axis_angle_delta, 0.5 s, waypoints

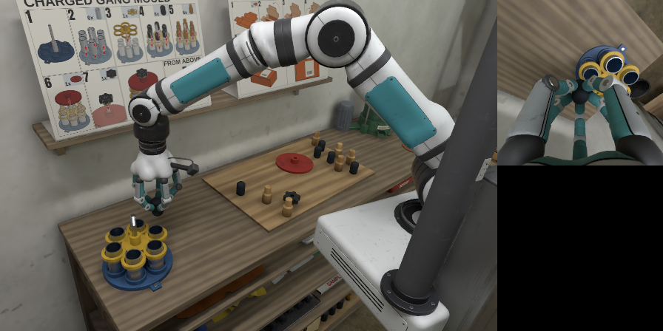R 444 485 156, 0 0 -100, 9 100 0, 25, tips 0 -20 146, 19 -6 146, 12 17 146, -12 16 146, -19 -6 146. Base. Camera -305 629 723, 76 -40 -52, -42 -90 7

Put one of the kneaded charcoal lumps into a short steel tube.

position: 1.8 4.9 -1.7; rotation: 0.95 -0.29 -0.07 0.3; gripper: 0.9; thumb: 0.0 0.5 -0.3; index: -0.5 0.2 -0.3; middle: -0.5 -0.6 -0.4; ring: 0.5 -0.6 -0.4; little: 0.6 0.2 -0.3
base: 0.0 0.0 0.0
